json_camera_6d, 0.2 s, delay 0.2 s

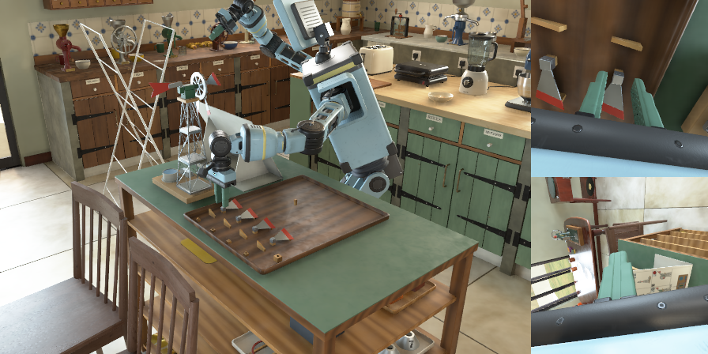R -238 -627 2304, -67 74 -7, 40 44 81, 0. L -147 82 1740, 0 92 40, -61 -31 73, 31. Base. Camera 1692, -1 -92 -40
{"right": {"position": [-0.238, -0.627, 2.304], "rotation": [-0.627, -0.516, 0.584, 0.395, 0.435, 0.809], "gripper": 0.000}, "left": {"position": [-0.147, 0.082, 1.740], "rotation": [-0.790, 0.244, -0.562, -0.613, -0.314, 0.725], "gripper": 0.031}, "base": [0.000, 0.000, 0.000]}

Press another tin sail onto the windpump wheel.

{"right": {"position": [-0.238, -0.627, 2.303], "rotation": [-0.627, -0.516, 0.584, 0.395, 0.435, 0.809], "gripper": 0.000}, "left": {"position": [-0.146, 0.101, 1.748], "rotation": [-0.795, 0.242, -0.556, -0.606, -0.316, 0.730], "gripper": 0.031}, "base": [0.000, 0.000, 0.000]}
